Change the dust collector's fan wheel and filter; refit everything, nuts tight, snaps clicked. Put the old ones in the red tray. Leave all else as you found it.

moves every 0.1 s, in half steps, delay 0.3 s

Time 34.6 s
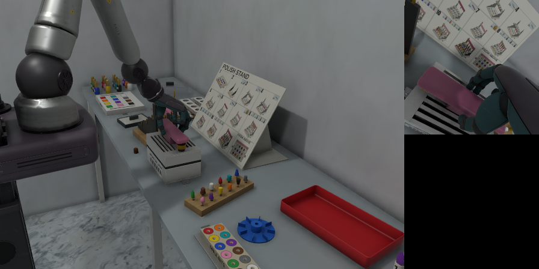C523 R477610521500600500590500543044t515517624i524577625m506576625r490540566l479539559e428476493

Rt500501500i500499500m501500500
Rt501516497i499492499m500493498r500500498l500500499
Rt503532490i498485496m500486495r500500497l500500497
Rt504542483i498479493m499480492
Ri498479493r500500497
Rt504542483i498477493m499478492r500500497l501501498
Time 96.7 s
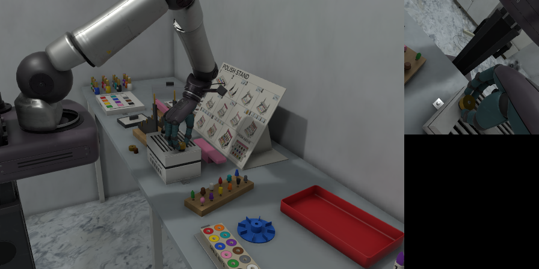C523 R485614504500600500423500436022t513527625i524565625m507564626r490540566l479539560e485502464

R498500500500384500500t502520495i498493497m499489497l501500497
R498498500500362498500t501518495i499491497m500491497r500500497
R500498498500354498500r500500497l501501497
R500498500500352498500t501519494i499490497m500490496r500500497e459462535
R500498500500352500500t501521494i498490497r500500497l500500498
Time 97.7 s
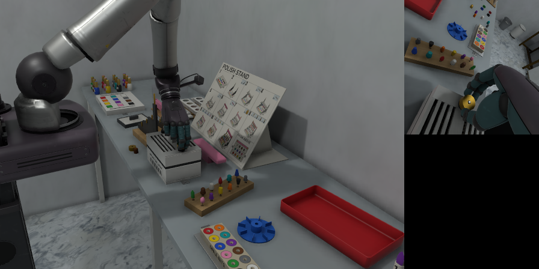C523 R485614504500600500541500409019t515529624i524563625m506562625r490540560l479540554e478495472

R498498500500354500500r499501499
R498498500500352500500
R496498499502352500500e493482387
R496498499502352500500r500501499l500501499
R496498499502352500500
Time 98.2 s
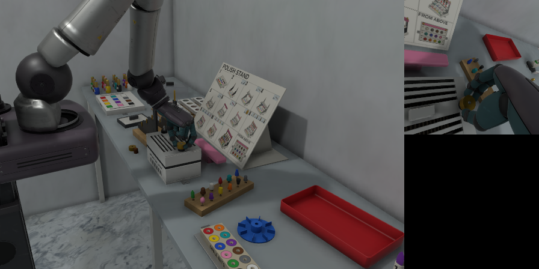C523 R486614504500600500599500489018t513529624i524562625m506561625r490541557l478541552e471486464

R494498499502350498500
R494500499502350498500
R497500495500352498500e540594345
R499498496500352498500e548608379
R499498496500352500500
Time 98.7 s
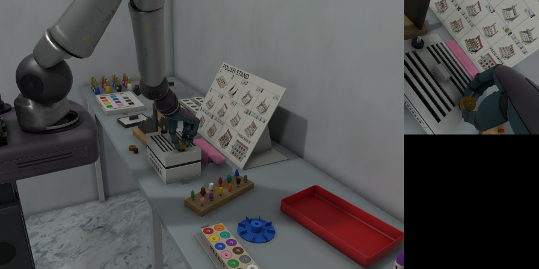C523 R485614504499600500560501580018t512528624i524562625m506561625r490542556l478542551e471485439

R499498496502352500500
R498498498502352502500
R498500498500352502500
R498500498498352502500
R498498498498352500500
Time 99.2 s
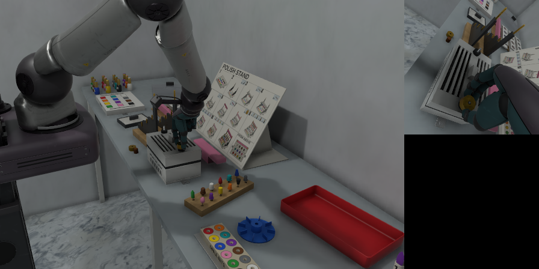C523 R485614504501600500460501592018t513528624i524562625m506561625r490542556l478542551e481505416

R498498498498352500500t503523492m500489495r500501500
R498498498498352500500t501511497i499495498m500495498
R498500500498352500500t500499500i500501500m500499500r500499500
R498498500498382502500t500498500i500502500m500502500r500499500
R498498500498426502500t500496500i500504500m500504500
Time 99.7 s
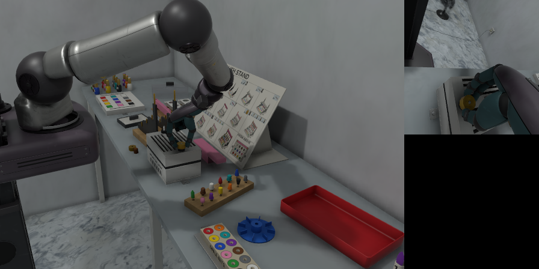C523 R485614504501600501401501512018t513529624i524562625m506562626r490542556l478542551e493519430

Rt500495500i500505500m500508500r500499502l500499502
Rt501497500i499506500m500508499r500499503l500499503
Rt502499500i499502500m500504499r500499507l501498506
Rr500499506l500499504
R498500500500510498500t501501500m500499500
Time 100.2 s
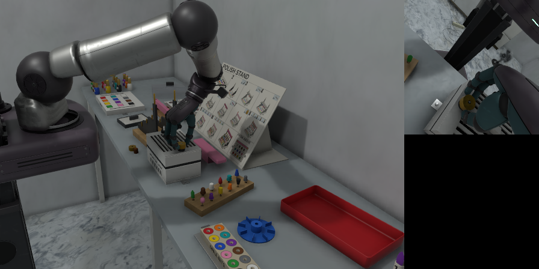C523 R485614504500600500418500443027t513525624i524567625m506566626r490542556l478542551e496520447

R498500500500550498500r500500503l500500502
R498500498500596500500r500500502e493498429
R499498496500630500500r500500502
R501498496500644500500l500500501
R500498498500648500500
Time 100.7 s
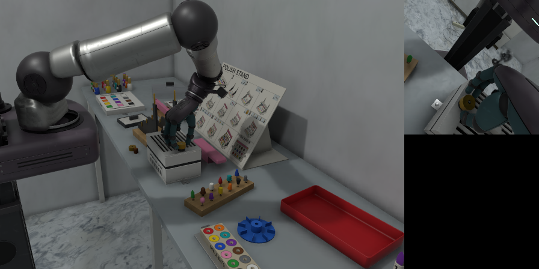C523 R485614504500600500415500447030t515524624i523569625m506570625r490540564l478540557e496520446

R498498500502650500500
R498498500502650500500l501499501
R498498498502650500500
R498498498502650500500
R498498500502648500500
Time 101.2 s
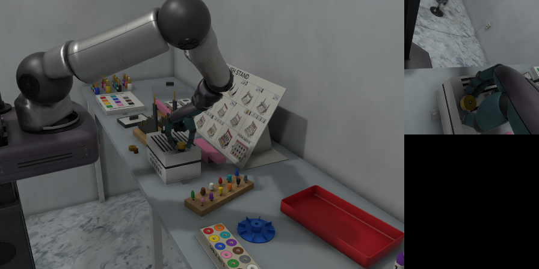C523 R485614504501600499408501539030t515524624i523569625m506570625r490540566l478540558e490515426

R498498500502648498500
R498498502502648498500
R498498500502650498500
R500498498500650498500e462418654
R501496496500650498500
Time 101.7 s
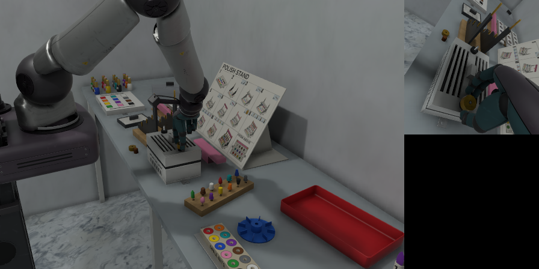C523 R485614504499600499487501599030t515524624i523569625m506570625r490540566l479539559e478499418

R501496494498650498500
R502498492496648497500e483484654
R500498492496648497500e492504635
R497500493496648499500e503520613
R493500495496648499500
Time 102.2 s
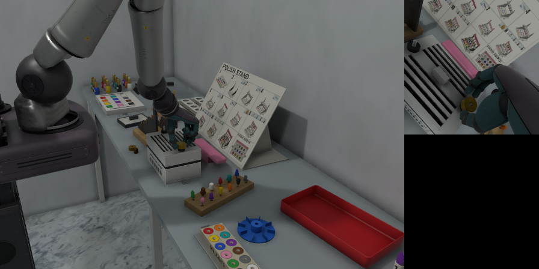C523 R485614505498600502579500561030t515524624i523569625m506570625r490540566l479539559e471484446

R493500497498648502500t501501500
R492500498498648502500
R492500500500650502500e535550541
R494500501500650502500e539552528
R494500501500648502500
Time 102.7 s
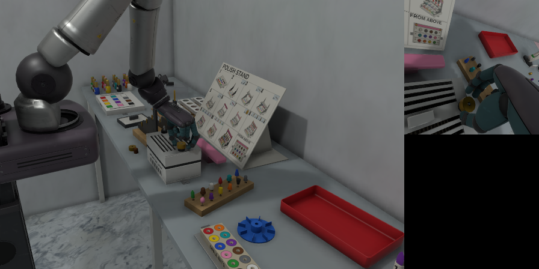C523 R486614504501600501593500462031t514524624i523569625m506570625r490540566l479539559e471487468

R496498501500648502500
R496498499500648502500
R498498500500648502500t500505500i500496500m501496500
R500500498500648502500e540534449
R500500500502636500500t500505500m500496500e548540422
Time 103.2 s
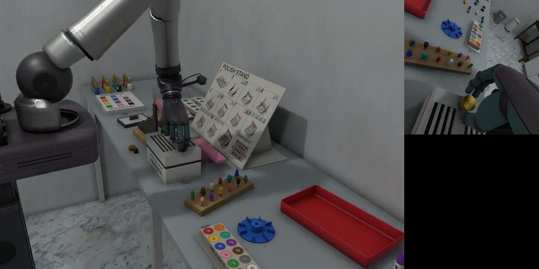C523 R485614504501600500514500401030t515524624i523569625m506570625r490540566l479539559e478496474

R500500498502596500500t500499500i500496500m500496500
R501498496502552500500i500501500m500496500
Rm500498500
R498500500500494500500t501511497i500497499m500497498r500500499l500500499e507512493
R498500500500450500500t502518495i499493498m499494497r500500497l500500497e506514511
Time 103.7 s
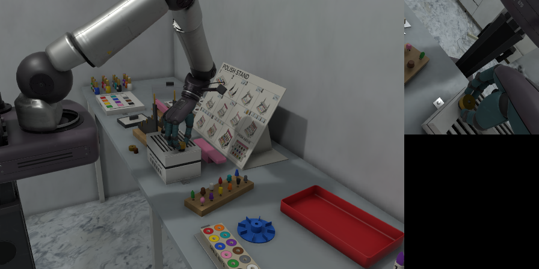C523 R485614504501600500426500433023t514527625i524565625m506565625r490540566l479539559e486503464

R498500500500404500500t501512497i499495499m500496498l501500497
R498498498500370500500t501512497i499496499m500495498r500500497
R498498500500356500500t500514497i499495499m500494498r500500497l501501498e472474552
R498498498498352500500t500516495i499493498m500493497l500500498
R498498498498350500500t500518495i499492498m500492497r500500497l500500498
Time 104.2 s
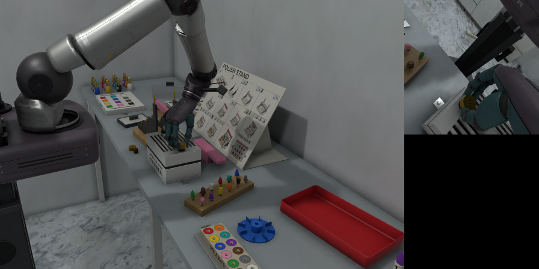C523 R485614504500600500435500424020t516529624i523564625m506564625r490540563l479539557e487505463

R498498498498350500500t500520493i499491497m500491496r500500497l500500498
R498498498498352500500t500523492i499490497m499490496l500501498
R498498498500352500500r500501498l500501498
R498498498500352500500
R498498498500352500500r499501498l500501499
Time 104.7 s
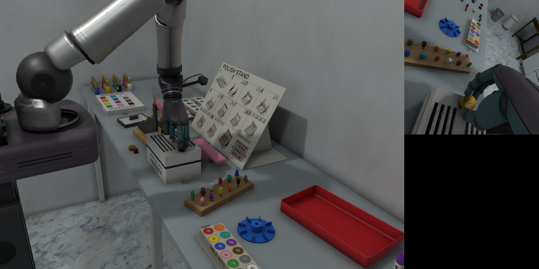C523 R485614504500600500531500405019t516530624i523564625m506564625r491540560l479539554e481498470

R498498498500352498500
R498498498500352498500e476462412
R498498498500352498500r500502499l500501499
R498498498500352500500e490486374
R498498498502352500500
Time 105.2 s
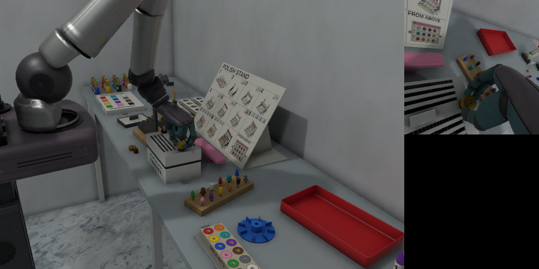C523 R485614504500600500598500479019t515530624i524563625m505564624r490541557l478541552e474488463

R498498498502352500500
R498498498502352500500
R500498498500352498500
R501498496500352498500e537586383
R503498496500352500500
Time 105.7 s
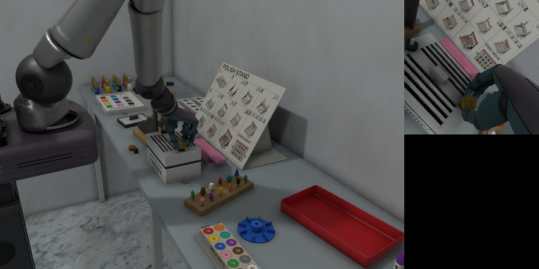C523 R485614504499600500567500574018t513530624i523562624m505564625r490542556l478542551e472485439

R502498498502352500500
R502498498502354502500e563590502
R500498500502354502500
R500498500500354502500
R500498502500352502500
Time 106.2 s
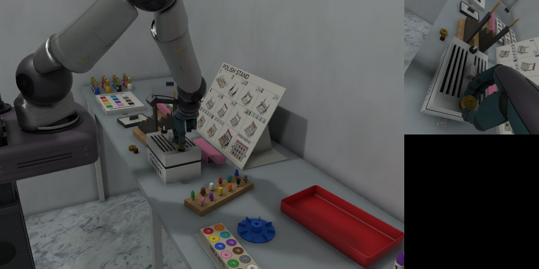C523 R485614504501600499469501595018t514530624i524562624m505564625r490542556l478542551e479501418

R500498502500352502500
R498498502498352502500t502516495i499494498m501493497
R498498502498352500500t500505499i500498500m500498500
R498498502498364500500t500499500i500501500m500501500
R498498502498404500500t500497500i500504500m499503500
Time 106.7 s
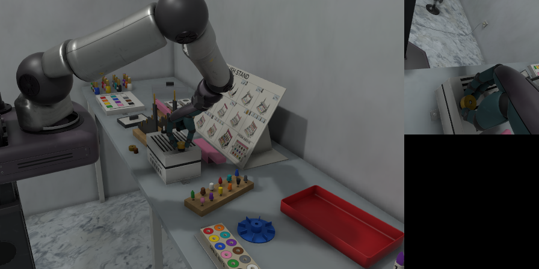C523 R485614503501600501402500522018t514530624i524562624m505564625r490542556l478542551e491514430

R498498502498448502500t499497500m500504500
Ri500503500m500503500
Ri500501500m500501500
hold
hold
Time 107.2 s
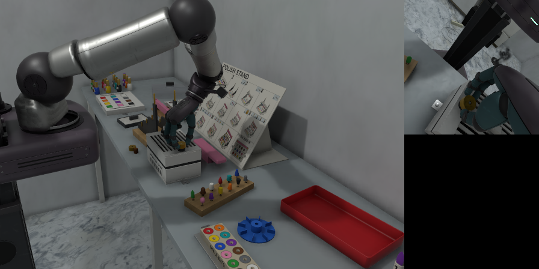C523 R485614504500600500418500443025t515526624i524565624m505567625r490542556l478542551e494517448

R498500500500530498500
R498500500500574498500e498502445
R498500498500616498500
R499498496502638500500t501499500i500501500m501500500r500500503l500499503
R501498496502646500500i500502501m501501500r500499504
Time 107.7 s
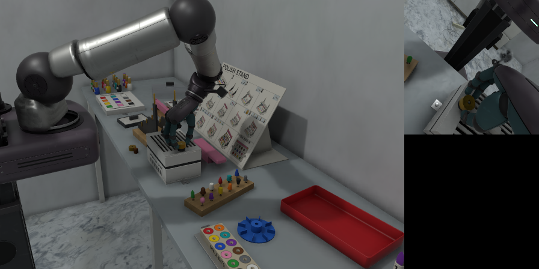C523 R485614504500600500415500447027t514525624i524566624m505568625r490542556l478542551e495517448

R500498498502648500500r500498507l501498506
R500498500502650500500l500499503
R498498500502650500500i500501500r500499505l500500503
R498498498502650500500r500500502l500500502
R498498498502650500500r500500502
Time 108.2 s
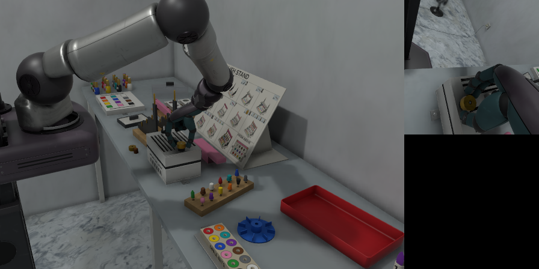C523 R485614504501600499408501539029t515524624i524568625m506569625r490541561l478540555e491514430

R498498498502650500500
R498498500502650500500r500500501l500500501
R498498500502648498500r500500501
R500498498500648498500e469422620
R501498496500648498500
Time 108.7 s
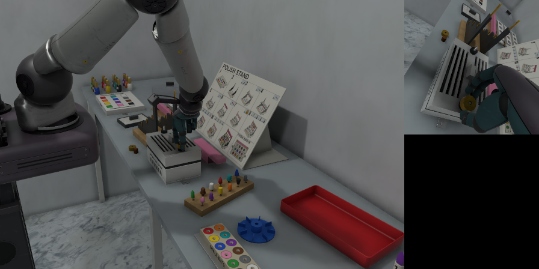C523 R485614504499600499487500599030t515524624i524569625m506569625r490540565l478540558e478500419

R501498494498650498500l501499501
R502500492498650498500e494482649
R499498494496650497500e500502640
R497500493496648499500
R495500495496648499500
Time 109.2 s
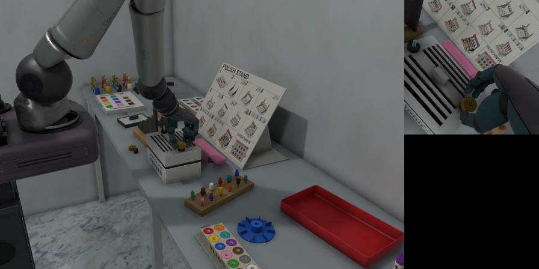C523 R485614505499600502579500561030t515524624i524569625m506569625r490540566l478539559e472485440

R493500497496648501500e521538590
R492500498498648502500t501501500e527546570
R492500498498648502500e533550551
R494498499498648502500
R494498499498648502500
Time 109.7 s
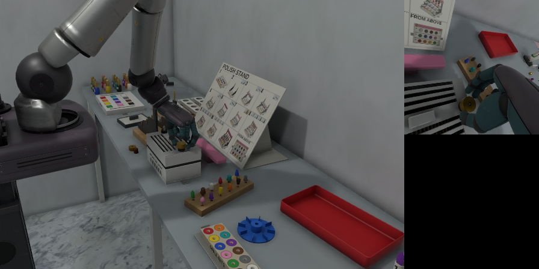C523 R486614504500600501593500462030t514524624i524569625m506569625r490540566l479539560e473488464

R496498499500648502500
R496500499500648500500
R498500500500648500500t500501500i500499500
R498500500500648500500t500505500i500495500m500496500
R500500498502648502500
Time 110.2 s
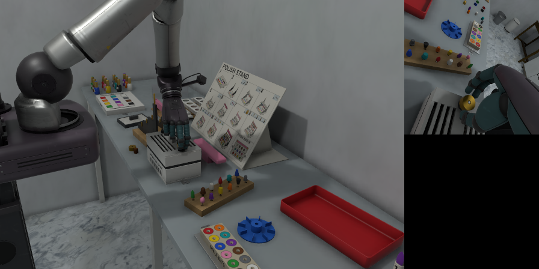C523 R485614504500600500514500401030t515524624i524569625m506569625r490540566l479539560e480497471

R500498498502618502500t500505500i500495500m500496500e528524438
R502498498502574502500t500499500i500495500m500496500
R500498498t501500500i500495500m500496501
Ri499500500m500496501
R498500498500472498500t501508498i499497499m500499499e505508505
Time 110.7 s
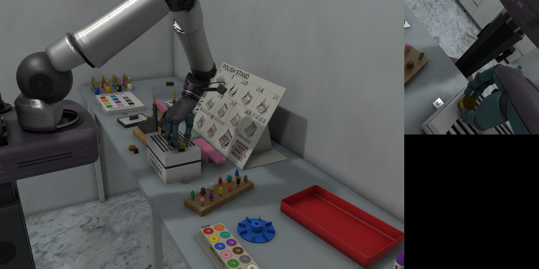C523 R485614504500600500426500433023t514527625i524564625m506565625r490540566l479539560e486503464

R498500498500426498500t502517496i498493498m500495497r500500497l500500498
R498500500500384500500t503525492i498488496m500491495
R498498500500362500500t502519495i499490497m500494497r500500497l501500497
R498498500500354500500t501517495r500500497l501501497e469470547
R498498498500352500500t501519494i499489496m500493497r500500497
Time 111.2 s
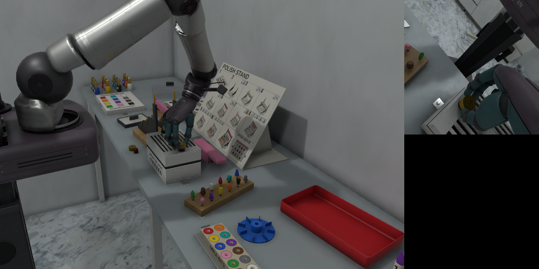C523 R485614504500600500436500423020t515528624i523563626m506562625r490540565l479539559e487505462

R500498498498352498500t501522493i498488496m500492497r500500497l500500498
R500498498498352498500t502524492i498487496m500491496r500500497l500500498
R500498500500354498500l500500498
R498498500500354500500r500501497l500501498
R500498500500354500500l500501498
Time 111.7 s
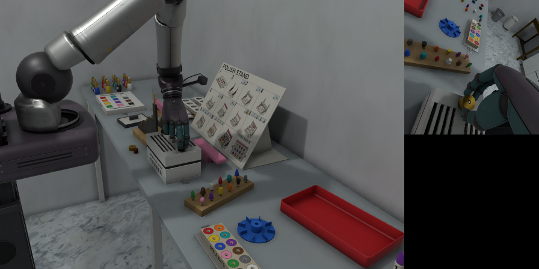C523 R485614504500600500532500405019t514529624i524563625m506562625r490540560l479540555e482499470

R500498500500352500500e472456436
R500498500500352498500r499501499l500501499
R498498500500352498500e480468401
R498498500500352498500
R496498499500352500500r500501499e490492370
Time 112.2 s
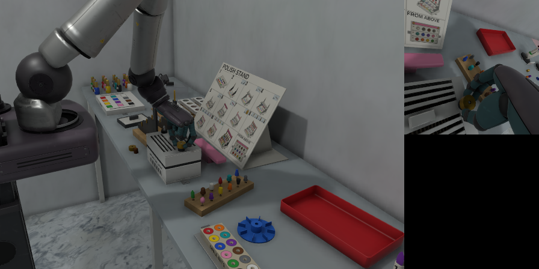C523 R486614504500600500598500479018t513529624i525562626m506562624r490541557l479541552e475489464

R496498499500352500500
R496498499502352500500
R496498499502352500500
R496498497500350500500
R497498495500352498500e540588406
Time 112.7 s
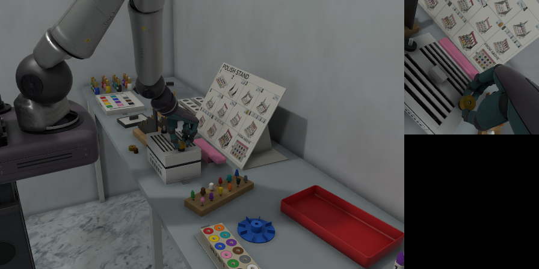C523 R485614504500600499568501574018t513528624i524562625m506562624r490542556l478541551e472485441

R498498498502352500500t506525492r500501499l500500499
R498498498502352500500
R498498498502352502500e565582523
R496500497500352500500
R496500497498352502500t503520493i497489496m499493497
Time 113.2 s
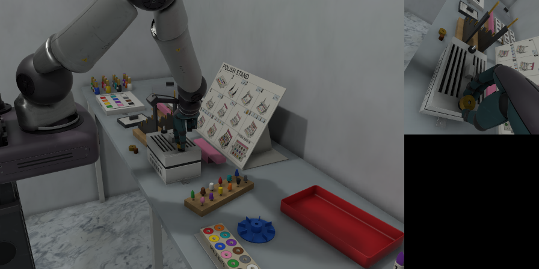C523 R485614504501600500470501595018t513528624i525562626m506562624r490543556l478542551e478498419

R496498497498352500500t502516495i498490497m499494498
R496498497498352502500t502518494
R496498497498352500500t501509498i499495499m500497499
R498498498498354502500t500500501i501500500m501500500
R498498498498382500500t500498500i500502500m501502500
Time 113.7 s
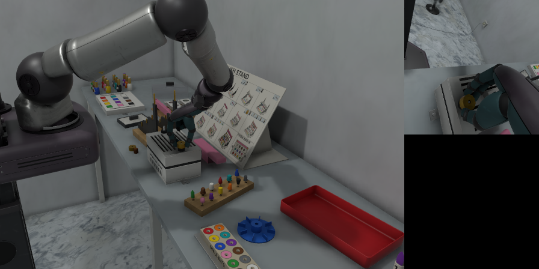C523 R485614504501600501402501522019t515529624i524563626m506562625r490543555l478541550e490513429

R498500500498426500500t500496500i500504500m501505500
Rt500496499i499507499m500507500r500498502l500499502
R498498498m500507500r500499503l501498505
Rt501499500i500503500m500502501r500498507l501499504
Rl501499506
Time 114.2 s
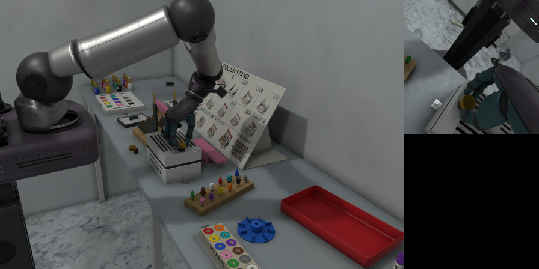C523 R485614504500600500418500443025t514525625i524566626m506566625r490543555l478541550e494517448

Rt501501500i500499500m500499500r500499503
Rt500501500r500500502l500499504
R498500500500530500500r500500502l500500502e504510480
R498500498500574500500
R498500498500616500500r500500502
